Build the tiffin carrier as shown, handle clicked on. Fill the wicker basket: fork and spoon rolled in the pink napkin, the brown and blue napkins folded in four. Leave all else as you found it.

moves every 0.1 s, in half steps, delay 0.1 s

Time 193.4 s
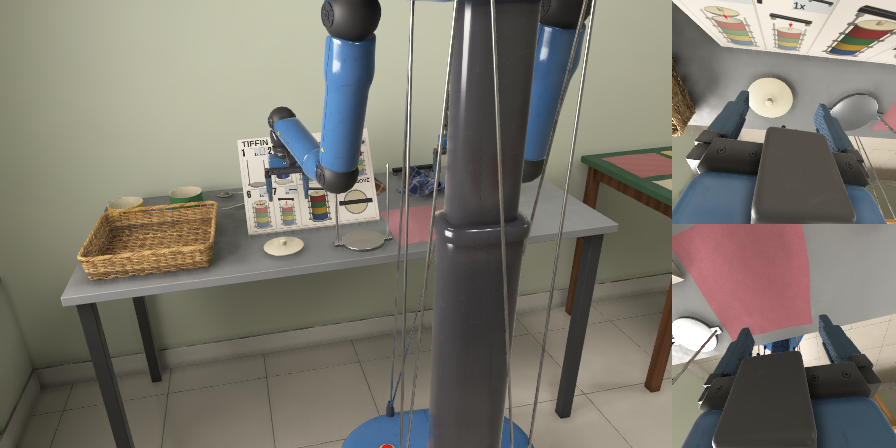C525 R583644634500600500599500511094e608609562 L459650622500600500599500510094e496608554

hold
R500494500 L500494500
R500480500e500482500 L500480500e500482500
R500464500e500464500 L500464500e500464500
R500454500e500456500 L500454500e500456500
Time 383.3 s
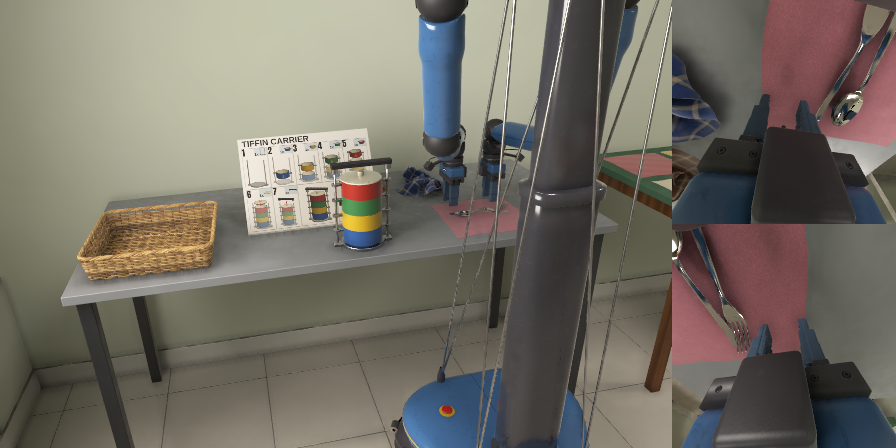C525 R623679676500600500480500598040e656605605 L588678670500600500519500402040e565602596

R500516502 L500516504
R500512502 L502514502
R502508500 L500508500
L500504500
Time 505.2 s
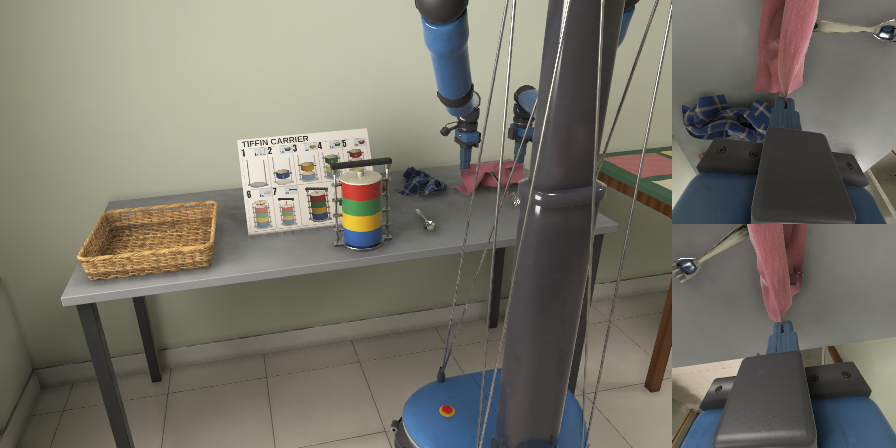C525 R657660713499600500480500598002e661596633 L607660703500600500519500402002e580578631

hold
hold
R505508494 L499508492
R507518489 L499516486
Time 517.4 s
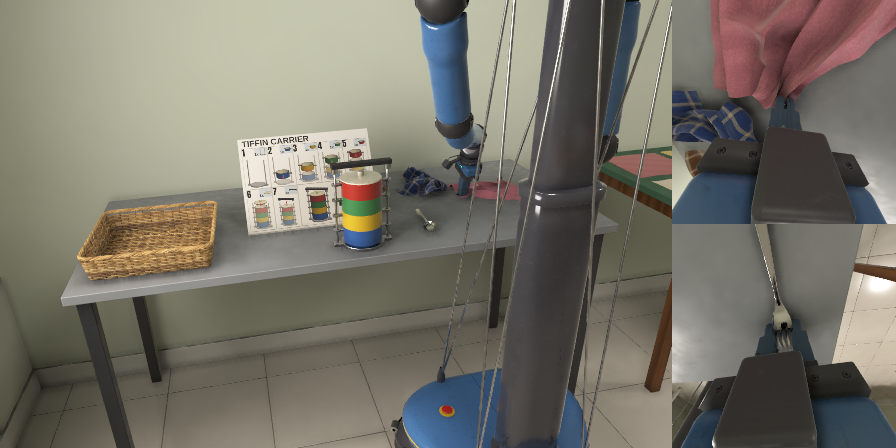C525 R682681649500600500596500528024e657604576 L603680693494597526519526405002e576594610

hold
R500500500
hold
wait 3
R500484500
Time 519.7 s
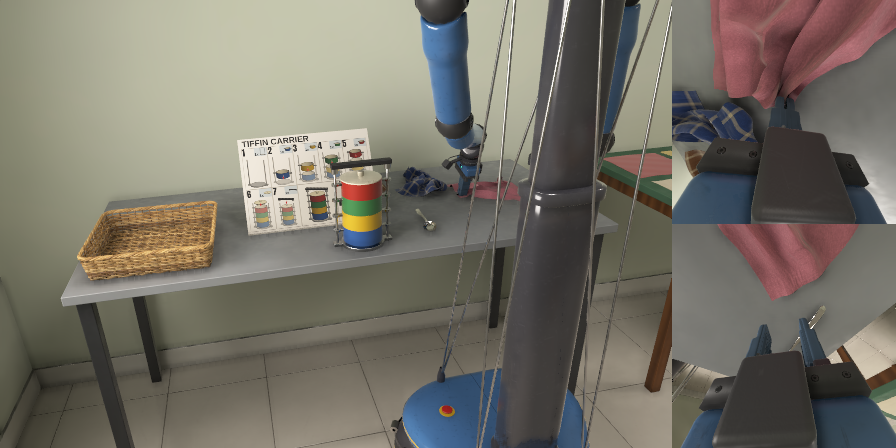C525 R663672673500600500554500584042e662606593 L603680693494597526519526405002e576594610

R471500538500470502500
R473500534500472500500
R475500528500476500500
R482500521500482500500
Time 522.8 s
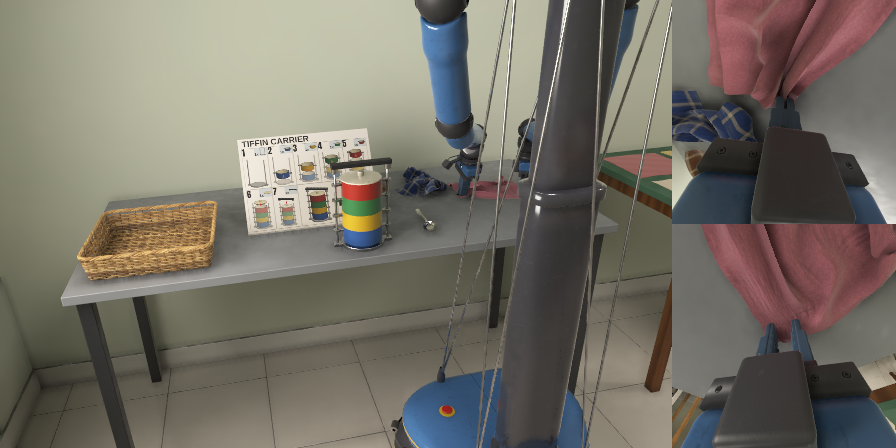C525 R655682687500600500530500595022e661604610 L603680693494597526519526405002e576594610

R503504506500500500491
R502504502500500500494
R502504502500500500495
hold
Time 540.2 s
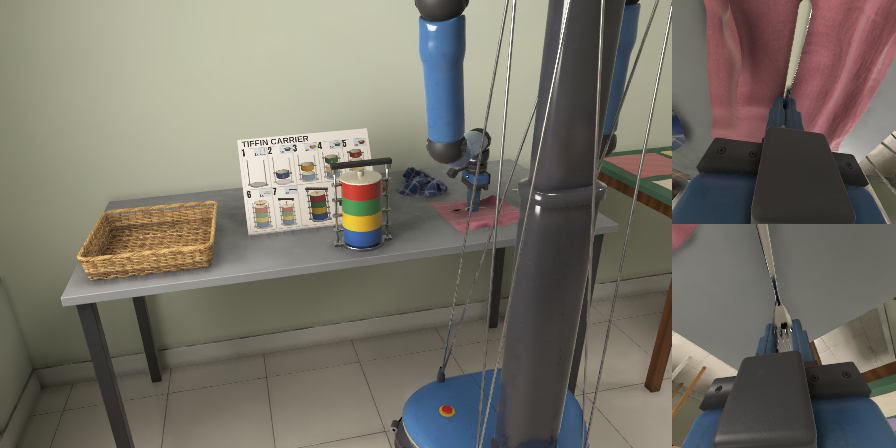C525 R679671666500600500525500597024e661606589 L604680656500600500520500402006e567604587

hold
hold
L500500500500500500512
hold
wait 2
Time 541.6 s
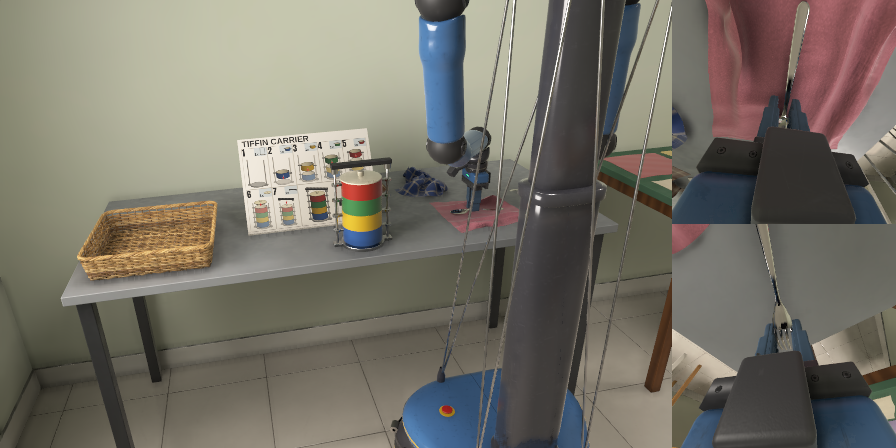C525 R677671666499600500521500598024e662606589 L604679656500600500520500402018e566604587

R446500495501474506500 L472456518
R440500495501472506500 L455478528
R438498493499470508500 L445494533
R438498493499468508500 L443498535
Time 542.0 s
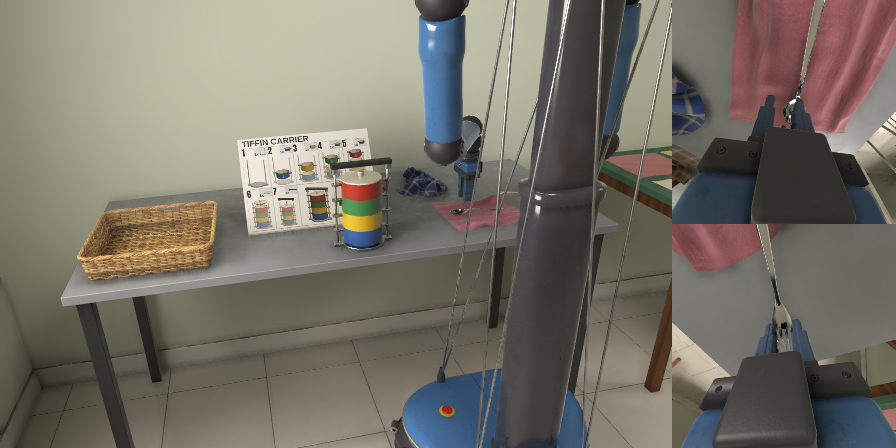C525 R665671665495600500499500600024e662606586 L596671660500600500520500402034e565604587

R432500492501474506500 L443500537
R425502489502484504500 L443500537
R419502487500492502500 L451500530
R415502485 L466500519
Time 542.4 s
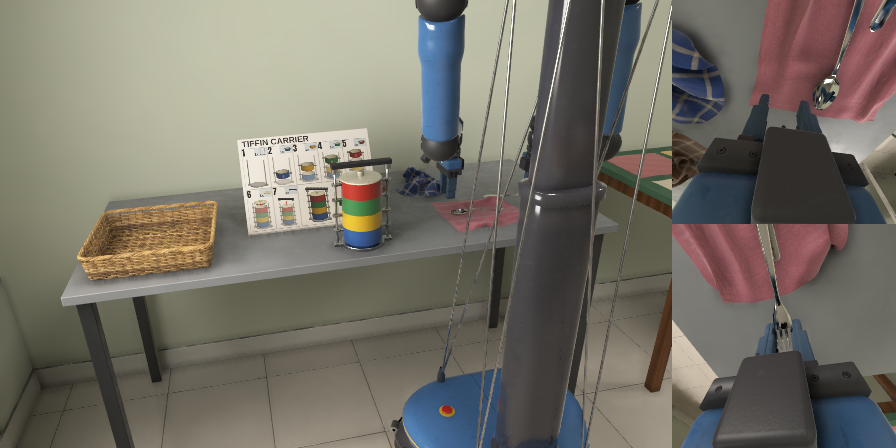C525 R651671663492600499483500599024e663606585 L585671667500600500520500402042e563603591

R413502484 L481500510
R411504484
R425508487
R449514491
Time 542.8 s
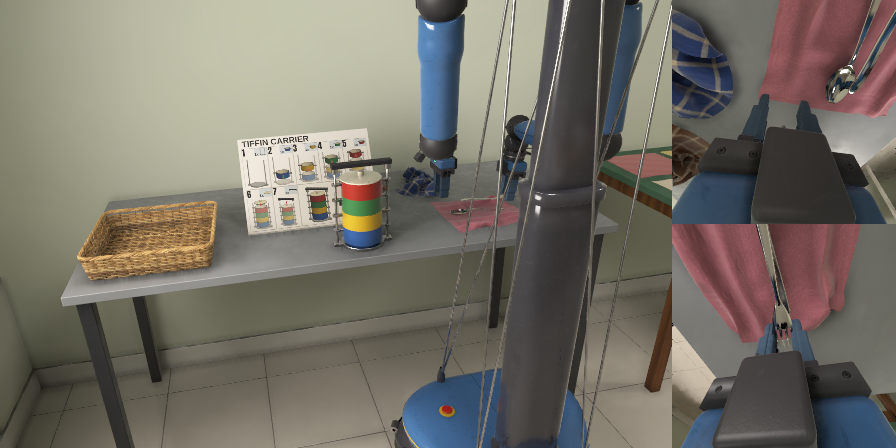C525 R630673660492600499482500598024e664606586 L580671670500600500520500402042e562603593

R472520494
R488520497
R496520500
R500518500
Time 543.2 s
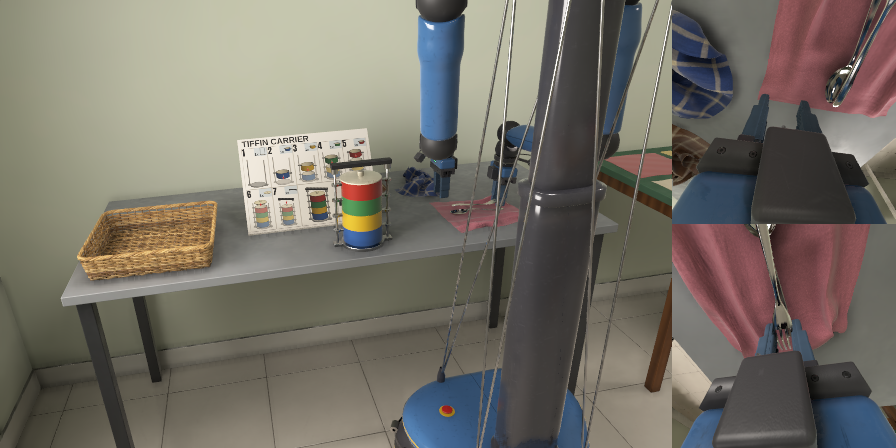C525 R624677659491600498482500598024e664606588 L581671670500600500520500402042e562603593

R500514500
R500510500
hold
R502502500
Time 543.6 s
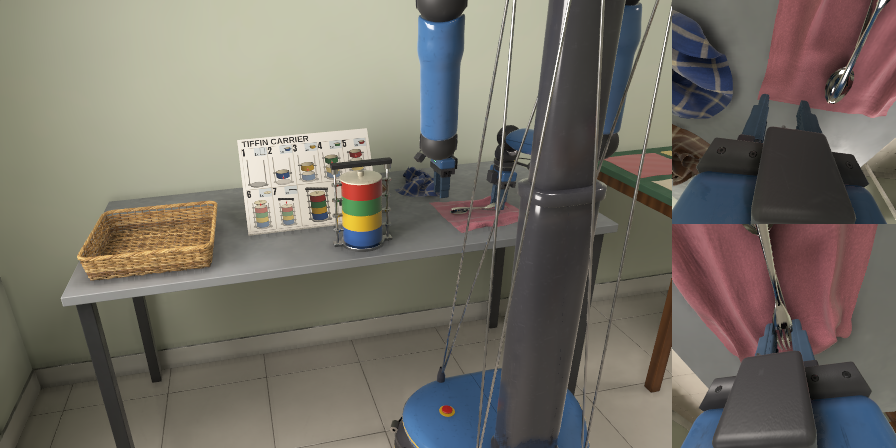C525 R624680659491600498482500598024e664606589 L581671670500600500520500402042e562603593

hold
hold
hold
R500502500500500500510
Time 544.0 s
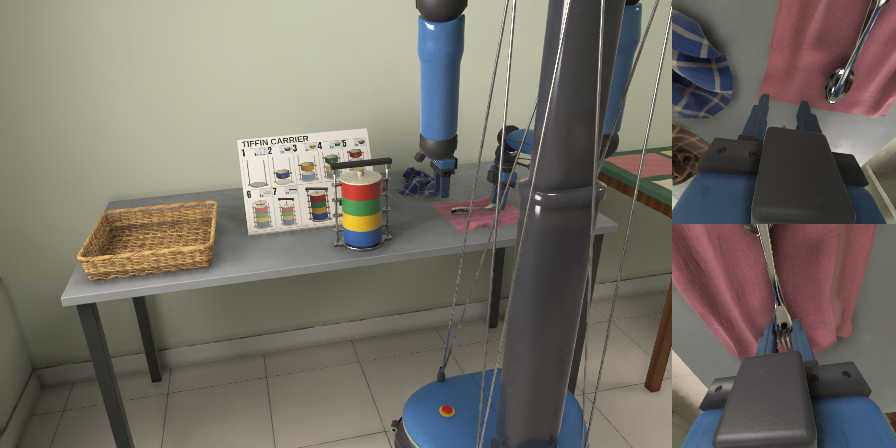C525 R624680659491600498482500598024e664606589 L581671670500600500520500402042e562603593

R500502500500500500512
R500502500500500498500
hold
hold
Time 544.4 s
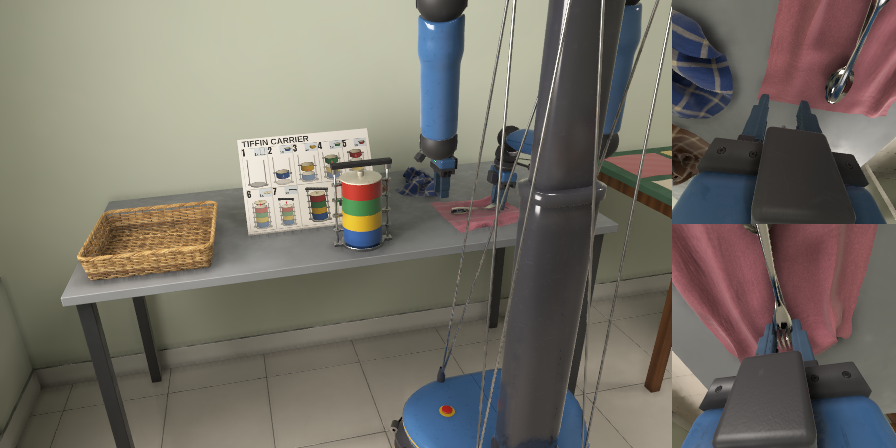C525 R625680659491600498482500598031e664606589 L581671670500600500520500402042e562603593

hold
hold
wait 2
R500496500
R500486500
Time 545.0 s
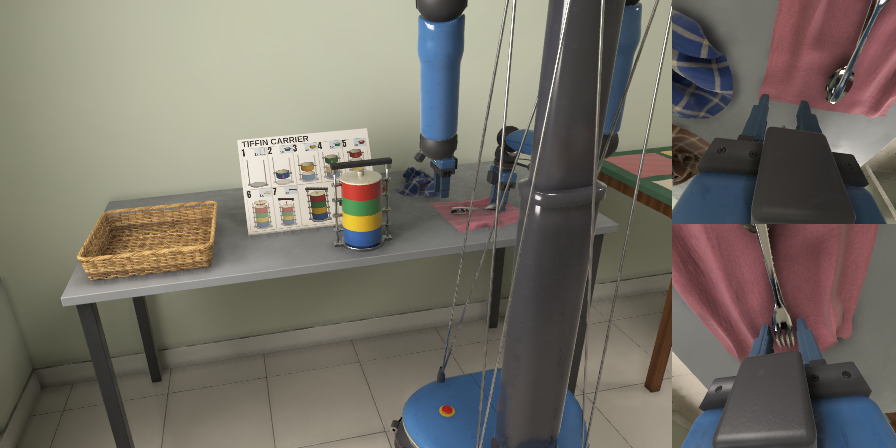C525 R624680659491600498482500598036e664606589 L581671670500600500520500402042e562603593

R500472500500500500508
R501458506
R505450516500500498500
R507458537501500494500
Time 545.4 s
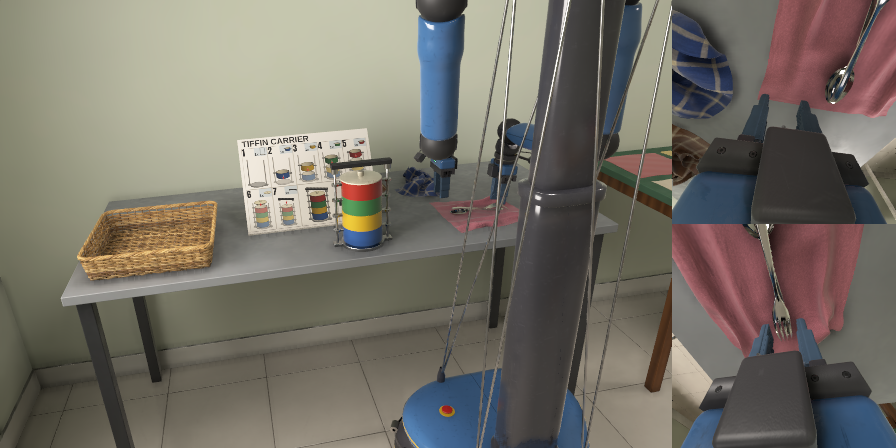C525 R625675659491600499482500598036e664606589 L581671670500600500520500402042e562603593

R509472553501498492500
R511482561501498492500
R511486559501498492500
R508490545503498492500
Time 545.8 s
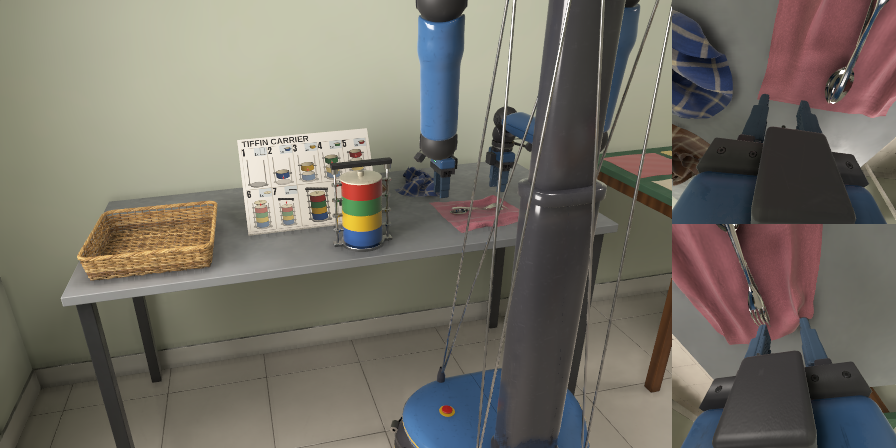C525 R627667671497600499481500598044e660606597 L581671670500600500520500402042e562603593

R504494526 L500498500
R503496512
hold
hold
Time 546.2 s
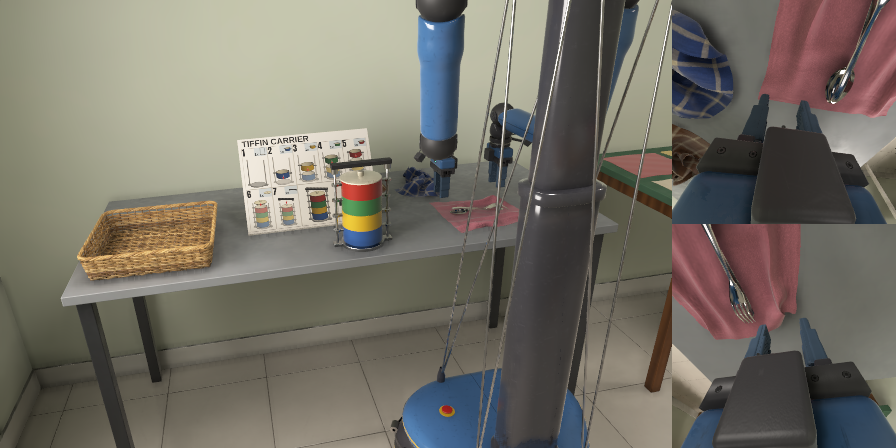C525 R628666677499600500480500598044e658605603 L581671670500600500520500402042e562603593

hold
R498508502500500500488 L500508500
R496518504 L498516500
R493530507 L496526502
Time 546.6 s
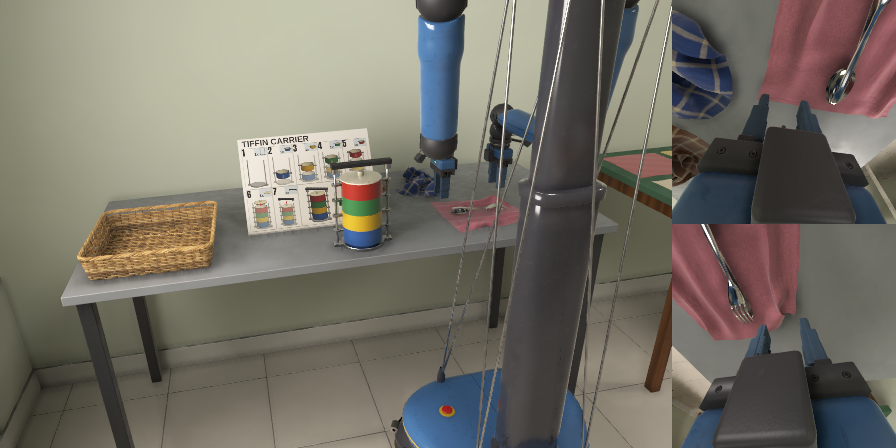C525 R628667677499600500480500598044e658605603 L581672670500600500520500402042e562603593

R491538511 L494534503
R489542513 L496536502
R489540513 L496534502
R493532507 L498524502
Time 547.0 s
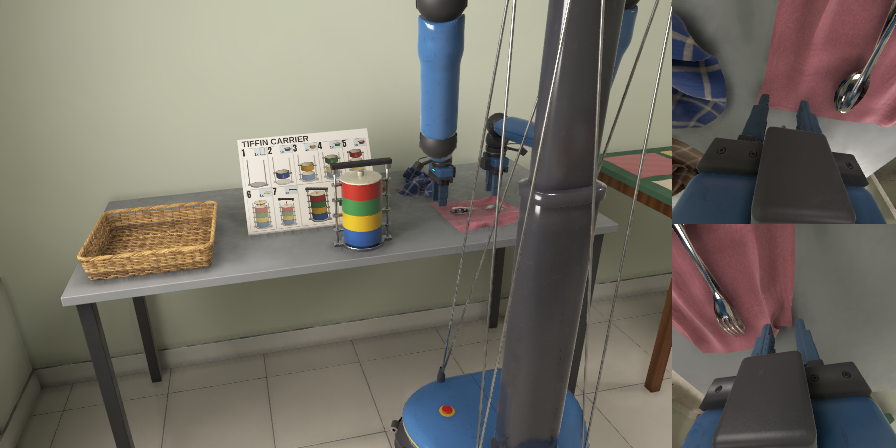C525 R626676679499600500480500598032e656605606 L579679671500600500520500402042e562602595

R498522504 L500512500
R500516502 L500504498
R500512500 L500502498
R500508498
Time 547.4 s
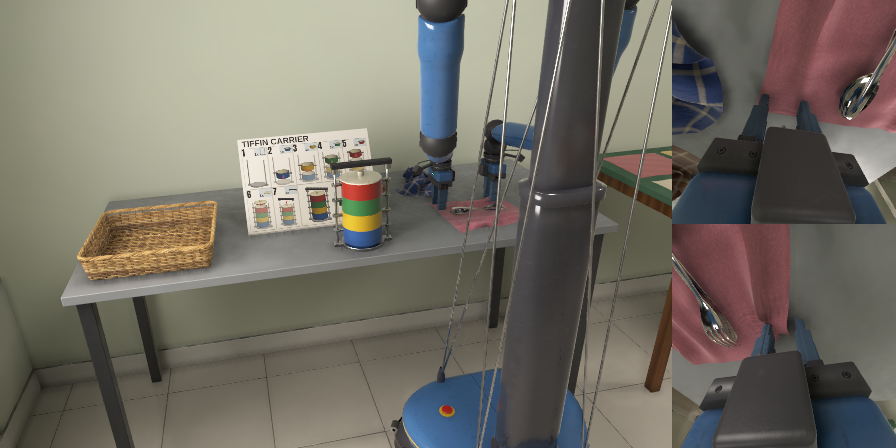C525 R625680680499600500480500598032e655604609 L579682671500600500520500402042e563602596

R500506500
hold
hold
R500500500
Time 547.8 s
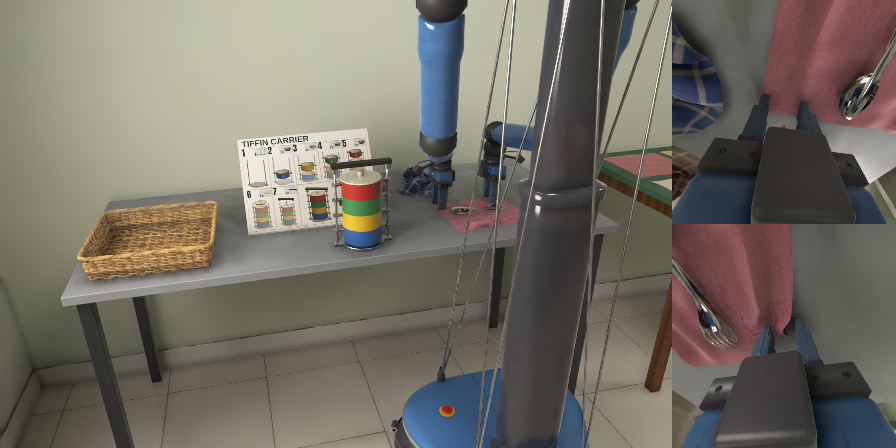C525 R625682680499600500480500598032e655604609 L579682671500600500520500402042e563602596

hold
R500500500500500500495 L500502498500500500495
hold
R500500498 L500502496
R500500496 L501502492
R503500494 L501502490500500500505
R503500492500500500495 L501502490500500500505
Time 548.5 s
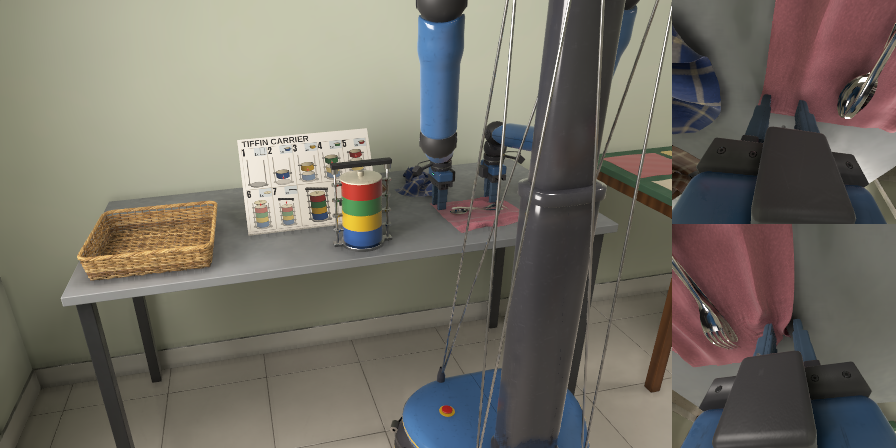C525 R625682680499600500480500598027e655604608 L579682670500600500520500402036e562602595

R501500492 L503502490500500500505
R501502494500500500495 L503502490500500500505
R501502494 L501502490500500500505
R501500494500500500495 L501502492500500500505
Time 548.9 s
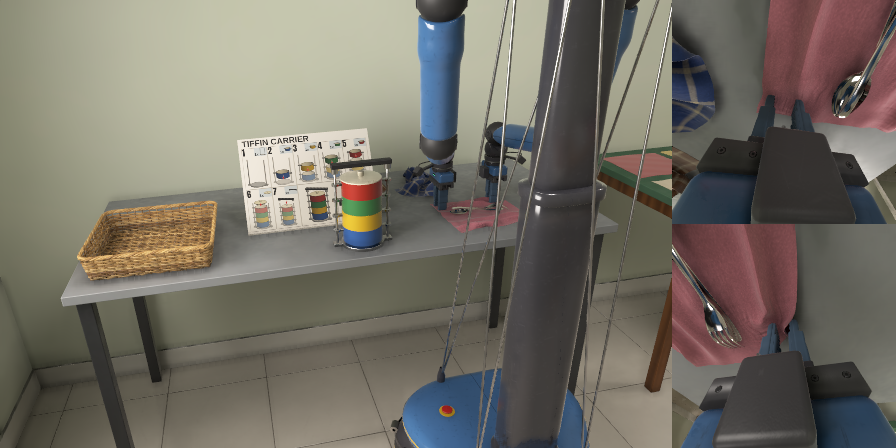C525 R625682678499600500480500598017e656604607 L580682668500600500520501402027e562603593

R503500494 L501502492500500500505
R502500496500500500497 L501502492500500500505
L501502492498500500505
R500502498500500500497 L500502496498500500505
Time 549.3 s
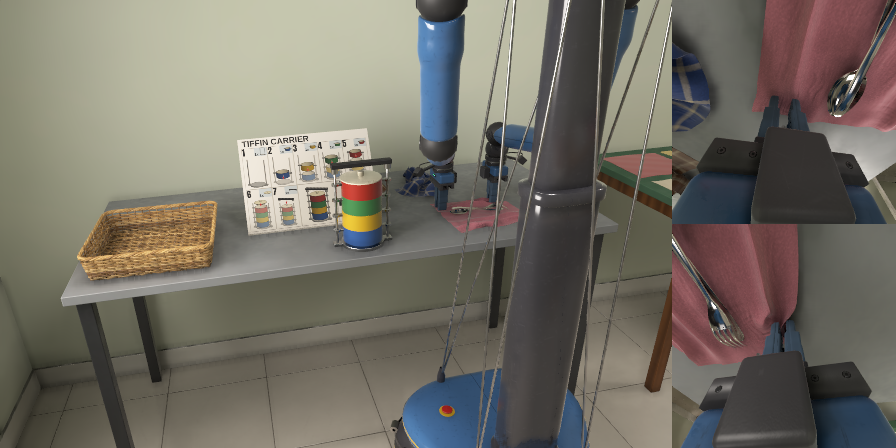C525 R626682677499600500480500598009e656605606 L580682667500600501520501402016e562603591

L500502498500500500505
R500500500500500500497 L500502500500500500505
hold
L500502500500500500505
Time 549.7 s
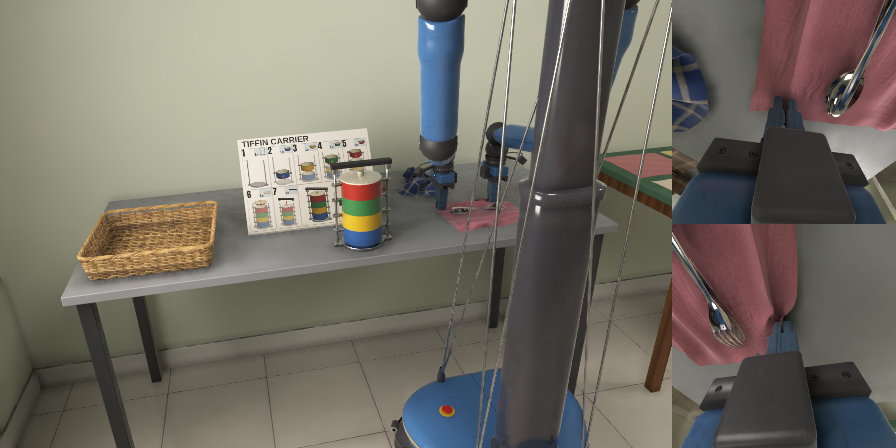C525 R626682677499600500480500598002e656605606 L580682666500600500520500402008e562603591

R500502500500500500505
L500502500500500500505
hold
L500502500500500500490
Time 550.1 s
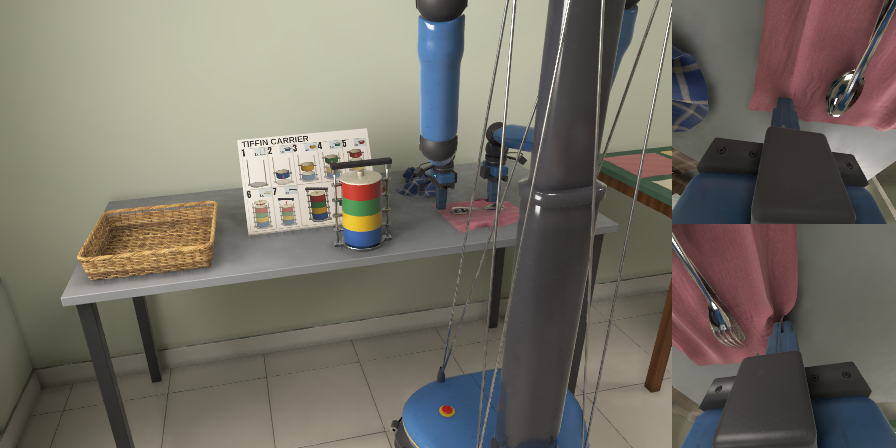C525 R626682677499600500480500598002e656605606 L580682666500600500520500402000e562603591

R500496500 L500498500
R500490500 L498490500
R500480498504500500500 L498480498506500501500
R501472494512500501500 L500474496512500503500
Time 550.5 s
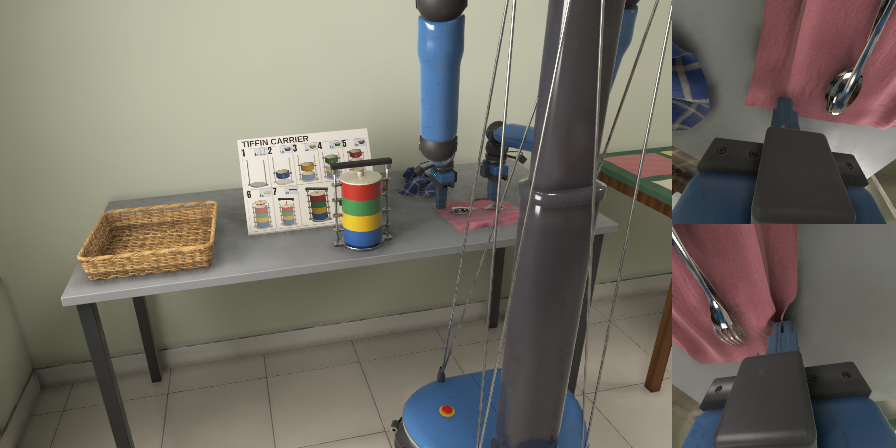C525 R626680677499600501480499598002e657605605 L580681667500600501520501402000e562603591

R501478494512500503500 L501480494512500503500
R500490496 L500490496
R500498500502500500500
hold
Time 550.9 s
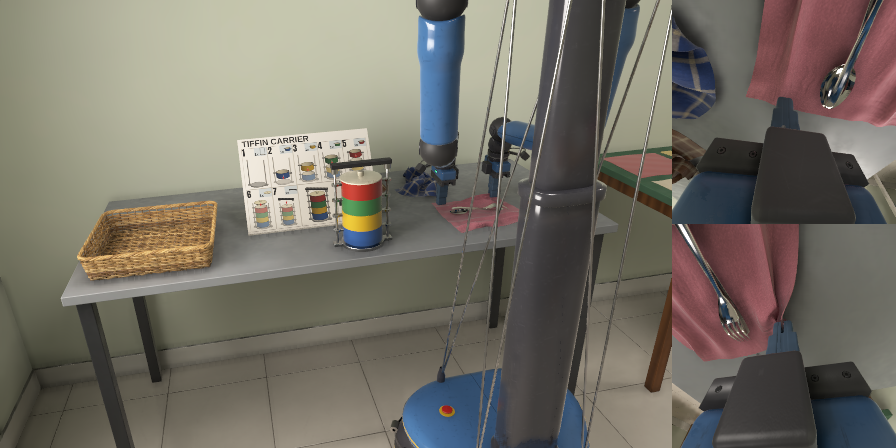C525 R626676676498600507480493598002e659605600 L580677665498600507520507402000e561604585

hold
hold
hold
L500498498500500500540
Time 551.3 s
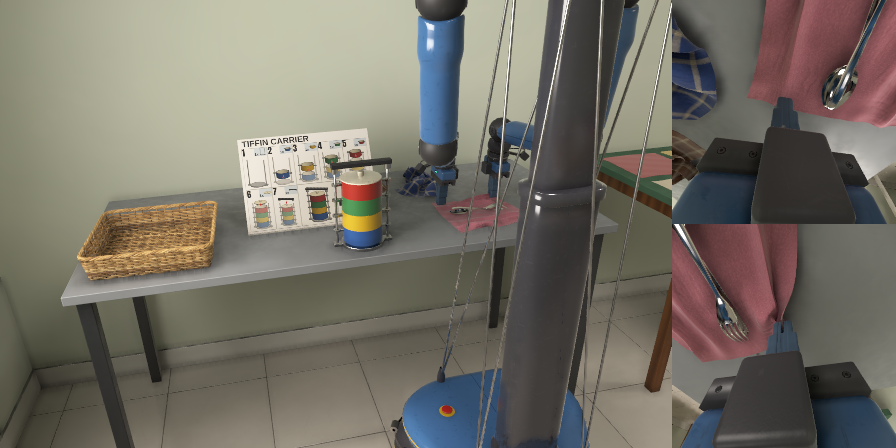C525 R626677677498600507480493598002e659605600 L580677666498600507520507402000e561604585

L500500498500500500540
L500500500500500500540
L500500500500500500540
L500500500500500500536
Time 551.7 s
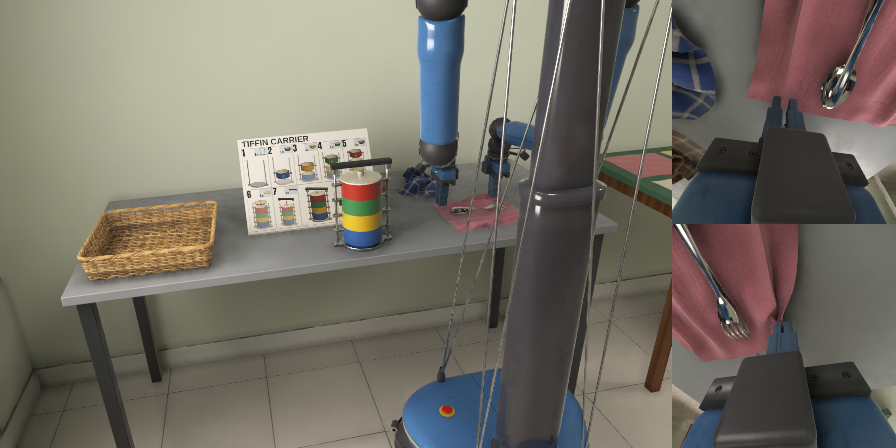C525 R626677676498600507480493598002e659605600 L580677666498600507520507402018e561604585

L500500500
hold
hold
L502502502498500500500
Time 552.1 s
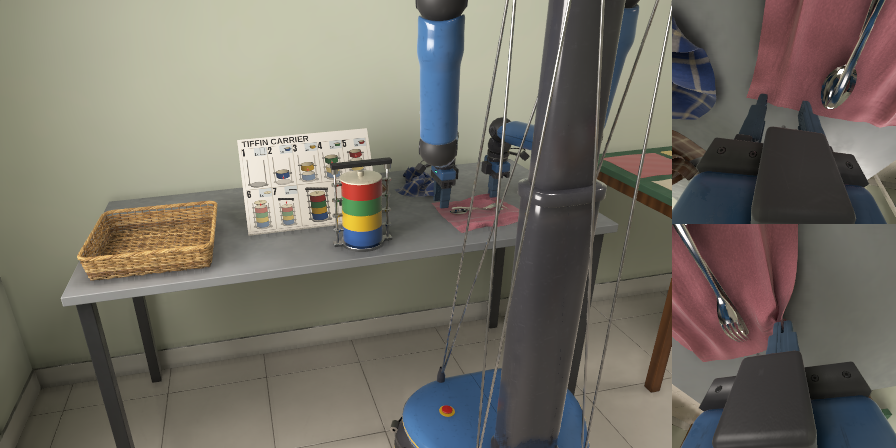C525 R626677676498600507480493598002e659605600 L580677666498600507520507402046e561604585

L501508510490500497500
L502512520486500497500
L502514524
L500512522
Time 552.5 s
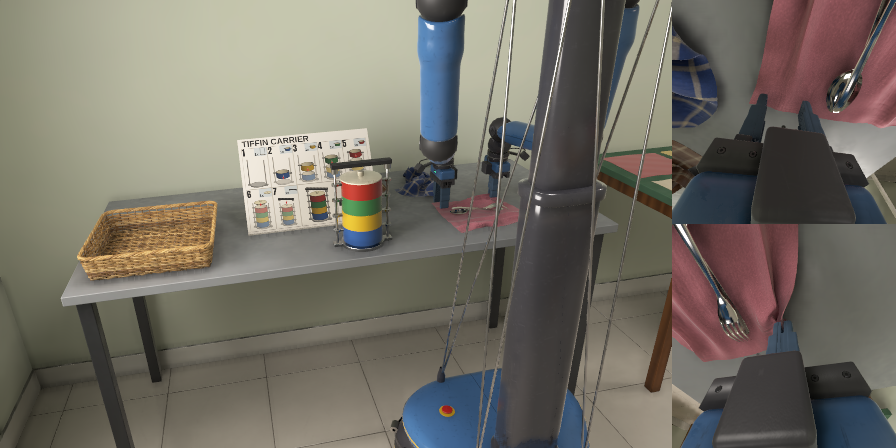C525 R626677676498600507480493598002e659605600 L580679668500600501520501402046e562603591

L501510512
L502508504
L500508498
L500506498
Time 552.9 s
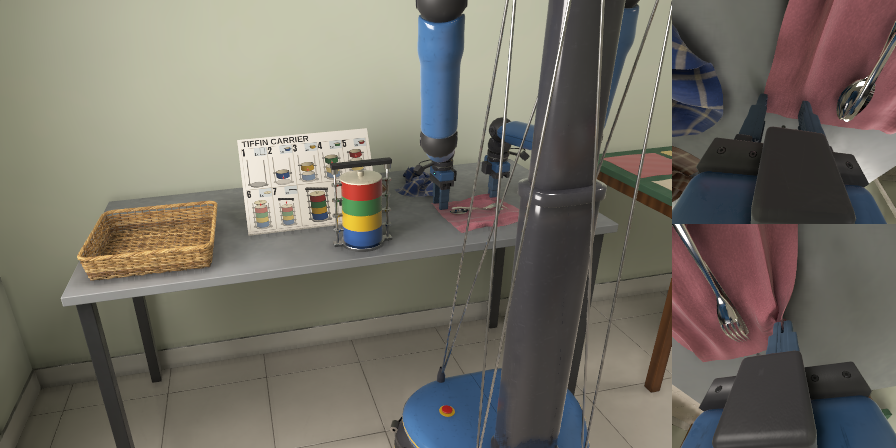C525 R626677676498600507480493598002e659605600 L581682671500600500520500402046e563602596

L500504500
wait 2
L500504498500500500494
L500504496500500500490
L501504494500500500490
L501504492500500500490
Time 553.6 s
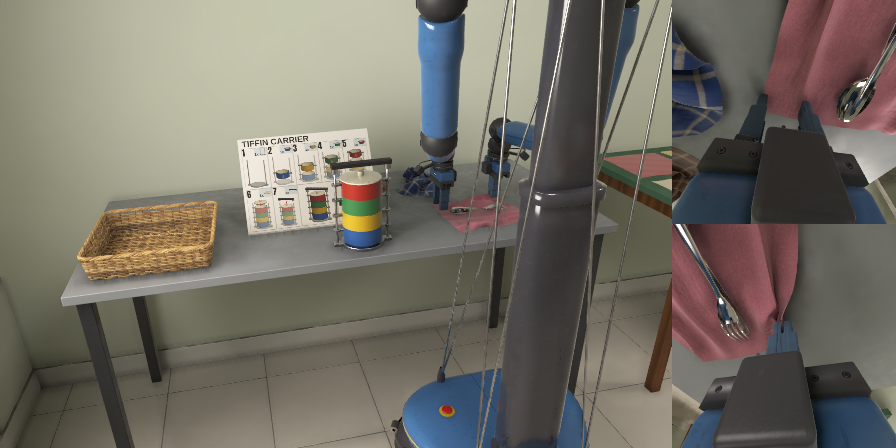C525 R626677676498600507480493598002e659605600 L581682671500600500520500402046e563602596

L501504490
L501504490500500500490
L501504490500500500490
L501504492500500500490
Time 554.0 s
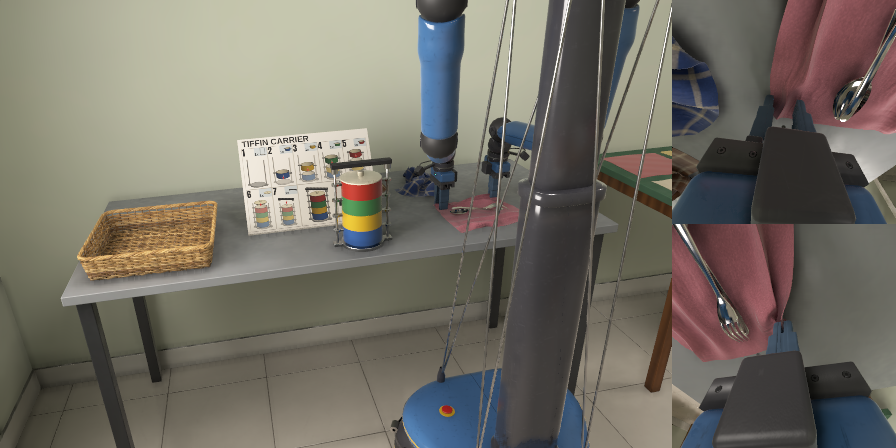C525 R626677676498600507480493598002e659605600 L581682670500600500520500402030e563602595

L501504492
L501504492500500500495
L501504490
L501504490500500500496
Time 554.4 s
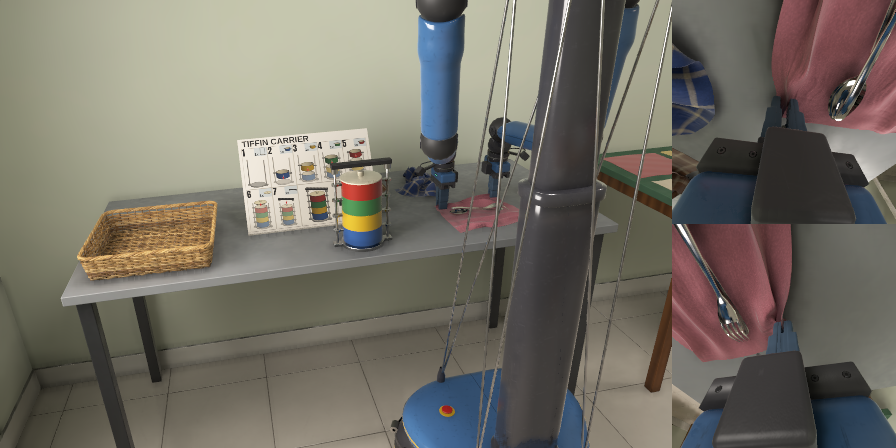C525 R626677676498600507480493598002e659605600 L581682668500600500520501402012e563603593

L501504490
L501504490498500500495
hold
L501504494
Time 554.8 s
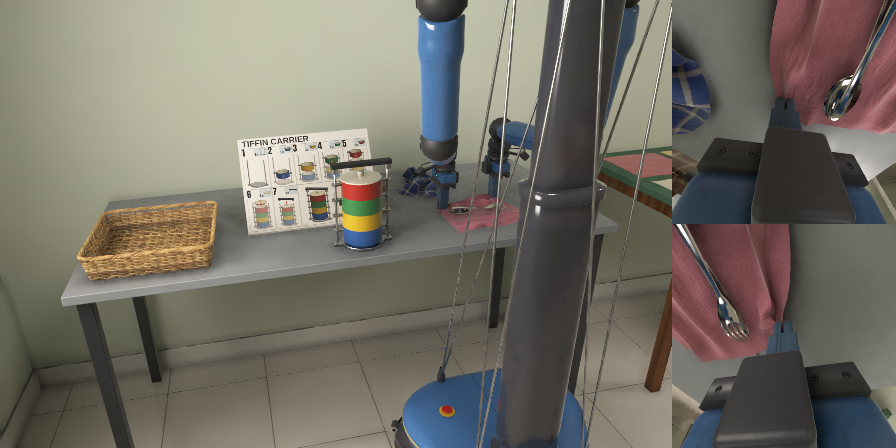C525 R626677676498600507480493598002e659605600 L581682667500600500520500402002e562603592

L499504494500500500500
hold
hold
hold
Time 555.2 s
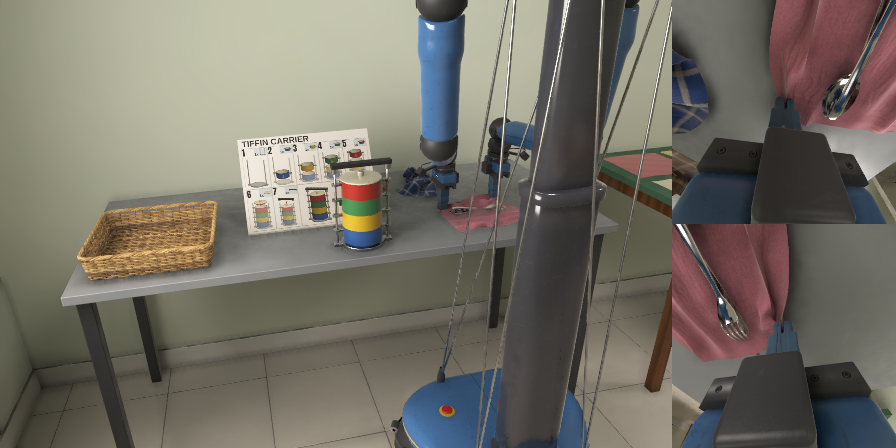C525 R626677676498600507480493598002e659605600 L581682666500600501520501402002e562603591

R502498500 L498496498500500500500
R502494500 L498486500504500502500
R502488496504500500500 L500474500510500503500
R503480492508500501500 L501470492516500503500
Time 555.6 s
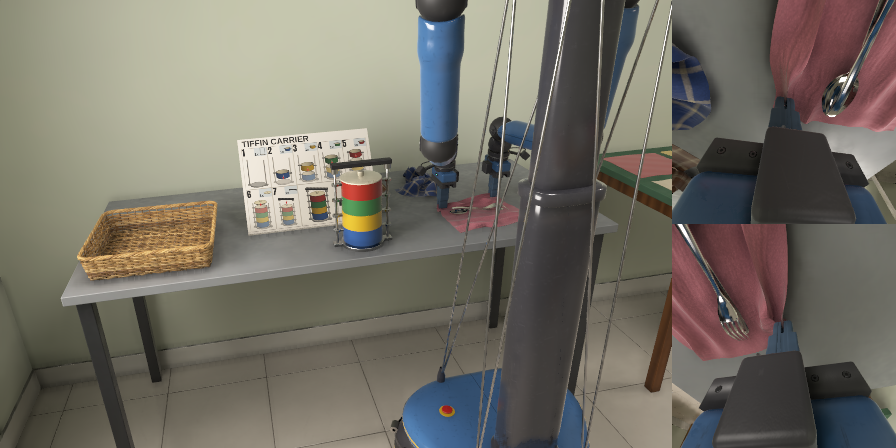C525 R626676676498600507480492598002e659605600 L581680666499600503520503402002e562603590

R504474482512500503500 L503466484522500504500
R505470470512500503500 L504462476526500504500
R507472461514500503500 L507464464530500507500
R510478453514500503500 L508472459532500507500
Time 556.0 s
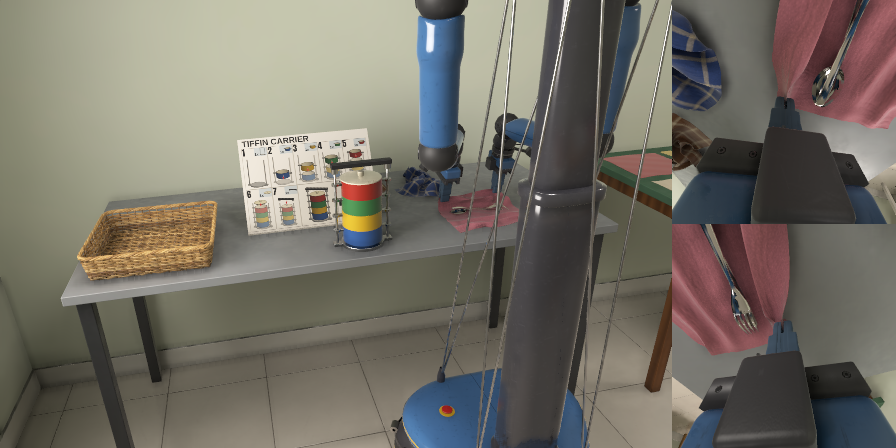C525 R627670672496599516480484597002e662606592 L582672663496598520519520404002e559605578

R511490447514500503500 L510486455532500507500
R511504445514500503500 L510500453532500505500
R511520445514500503500 L510514455530500505500
R510530451512500503500 L508522459528500506500
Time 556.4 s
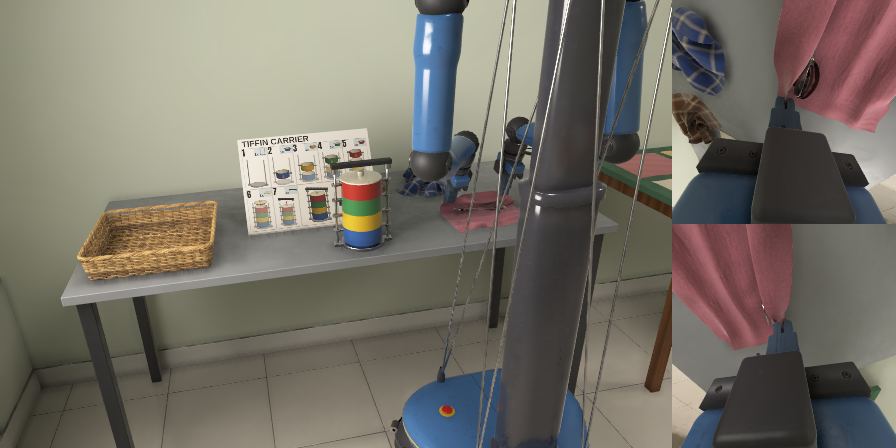C525 R629669660494596526481473594002e670604577 L584670652491590542518543412002e552605560

R509536463510500501500 L507526468522502504500
R506538472510500501500 L506528476516502501500
R503532484 L503524484510500501500
R501522490 L501516492
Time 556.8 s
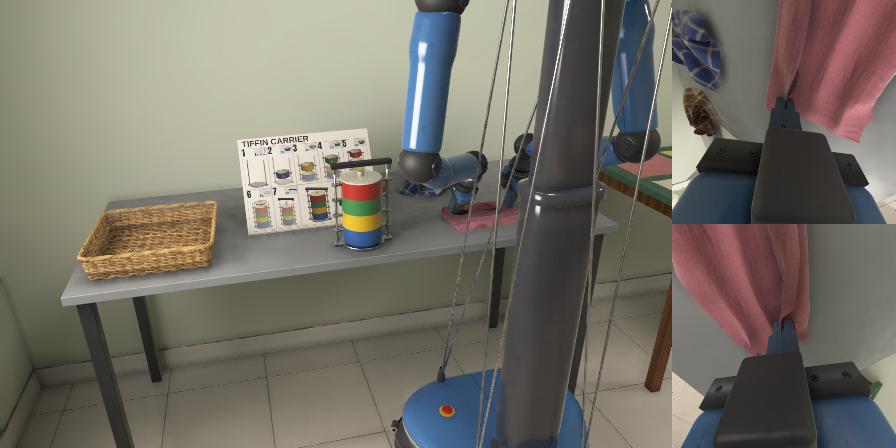C525 R631677652493594534481466592002e678601569 L585676646489583555516556419002e544604554

R500512496 L500508496502500500500
hold
hold
hold
